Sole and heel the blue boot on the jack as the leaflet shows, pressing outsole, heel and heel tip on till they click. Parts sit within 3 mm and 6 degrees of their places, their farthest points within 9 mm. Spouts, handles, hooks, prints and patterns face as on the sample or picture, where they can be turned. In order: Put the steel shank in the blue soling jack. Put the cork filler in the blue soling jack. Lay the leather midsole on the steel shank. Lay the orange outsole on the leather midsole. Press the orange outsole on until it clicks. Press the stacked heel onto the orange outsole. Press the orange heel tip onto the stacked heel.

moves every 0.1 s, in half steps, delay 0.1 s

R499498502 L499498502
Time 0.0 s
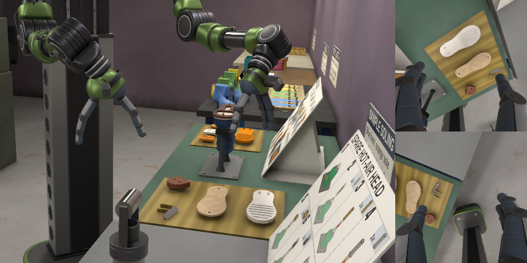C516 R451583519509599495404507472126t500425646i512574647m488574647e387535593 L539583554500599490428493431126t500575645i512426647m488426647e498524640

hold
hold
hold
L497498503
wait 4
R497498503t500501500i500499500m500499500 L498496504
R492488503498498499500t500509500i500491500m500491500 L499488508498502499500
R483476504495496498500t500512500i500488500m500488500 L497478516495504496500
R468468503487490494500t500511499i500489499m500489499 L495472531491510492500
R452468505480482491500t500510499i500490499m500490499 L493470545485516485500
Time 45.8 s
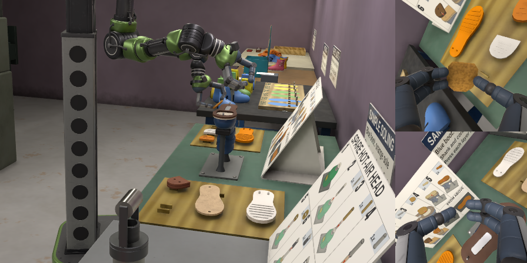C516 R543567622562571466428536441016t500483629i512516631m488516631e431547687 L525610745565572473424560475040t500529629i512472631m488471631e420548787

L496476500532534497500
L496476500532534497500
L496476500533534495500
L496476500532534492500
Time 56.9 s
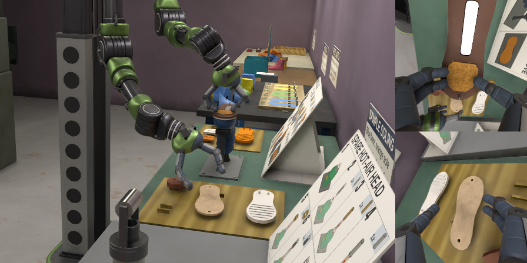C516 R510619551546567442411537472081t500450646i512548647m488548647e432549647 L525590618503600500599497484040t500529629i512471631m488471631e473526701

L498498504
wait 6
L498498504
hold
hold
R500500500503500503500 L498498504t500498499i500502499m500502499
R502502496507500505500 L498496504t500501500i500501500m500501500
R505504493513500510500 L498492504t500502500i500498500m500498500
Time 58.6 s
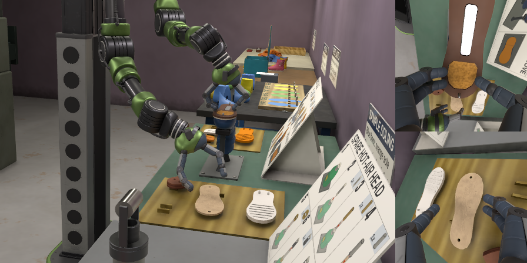C516 R511621550541576449409532475081t500450646i512548647m488548647e434548643 L525588619503600500599497484046t500532629i512469631m488469631e473527702

R507510490535500530500 L497466556482504490500
R506510492535502529500 L496478579472506484500
R506510492535502529500 L494484589466510478500
R505510493535502529500 L495490592463512475500
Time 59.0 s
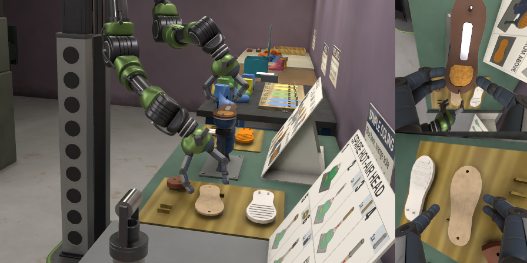C516 R512624549527590466404521481081t500450646i512548647m488548647e439547635 L525582625507599492598492483049t500534630i512468632m488468632e470535712

R506510492535500529500 L496494590462512472500
R506512492535500529500 L496496590463510469500
R506512492534500528500 L495496587462510468500
R504514495527500523500 L495496587462510466500
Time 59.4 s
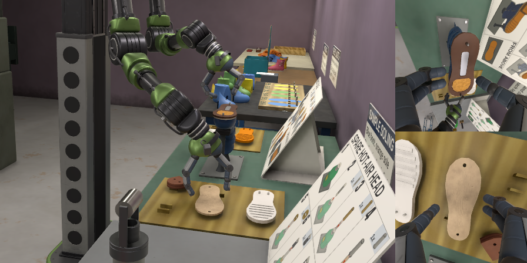C516 R513626548511598485402509484081t500450646i512548647m488548647e447543622 L525581639520593470594473481049t500534630i512468632m488468632e461546737

R503514497521500518500 L495496587465508465500
R500520500 L495496585469506467500
R499522502 L494498578472504468500
R497522503 L493498565480504476500
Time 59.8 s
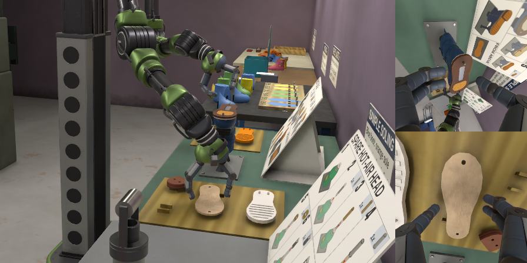C516 R513629547500600499401500485081t500450646i512548647m488548647e454537612 L525580653535580452587452484049t500534630i512468632m488468632e450549760

R499518502500500500500 L494500550488502484500
L496498529494500493500
L498500514
R499500502
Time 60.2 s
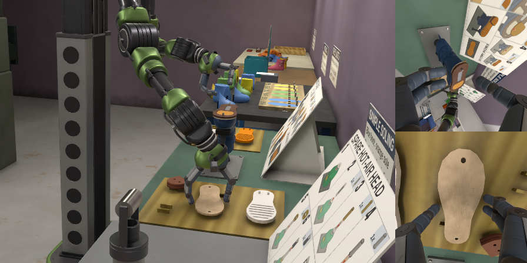C516 R513633547499600500401499485081t500450646i512548647m488548647e456535609 L524579662543571444581442488049t500534630i512468632m488468632e444548770

Rt500504500i500496500m500496500 L498500504
Rt500505500i500495500m500495500
Rt500505500i500495500m500495500
Rt500505500i500495500m500495500
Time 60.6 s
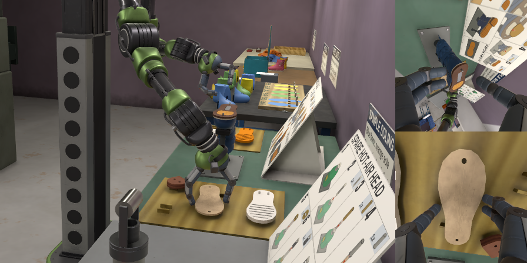C516 R513633547499600500401499485075t500453646i512546647m488546647e456535609 L524580662543571444581442488049t500534630i512468632m488468632e444547771

Rt500505500i500495500m500495500
Rt500505500i500495500m500495500
Rt500499500i500501500m500495500
Rt500499500m500495500
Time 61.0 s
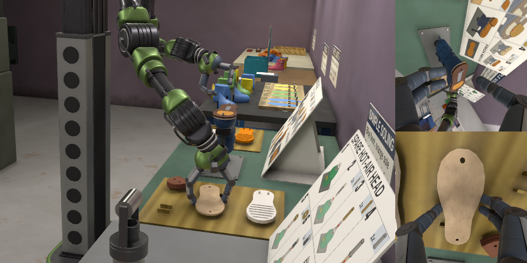C516 R513633547499600500401499485067t500457646i512542647m488540647e456535609 L524580662543571444581442488049t500534630i512468632m488468632e444547771

Rm500495500
Rm500495500
Rm500495500
Rm500495500
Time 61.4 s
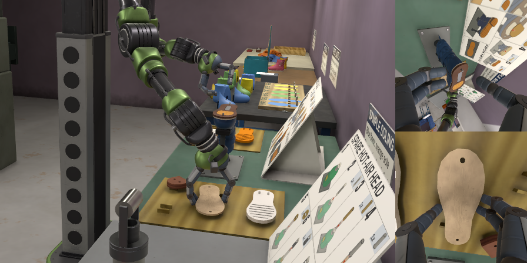C516 R513633547499600500401499485065t500456646i512544647m488534647e456535609 L524580662543571444581442488049t500534630i512468632m488468632e444547771

Rt500503500i500498500m500499500
Rt500508499i500495499m500497499
Rt500512499i500492500m500494499
Rt500510499m500493499
Rt500511499i500491499m500490498
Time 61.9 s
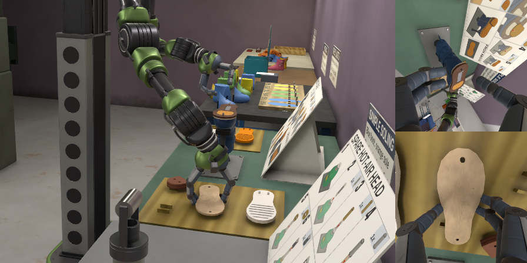C516 R513633547499600500401499485062t500459645i512542647m488533647e456535609 L524580662543571444581442488049t500534630i512468632m488468632e444547771

Rt500510499
Ri500491499
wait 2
Lt500502502i500498502m500498502
Lt500512510i500489509m500489509
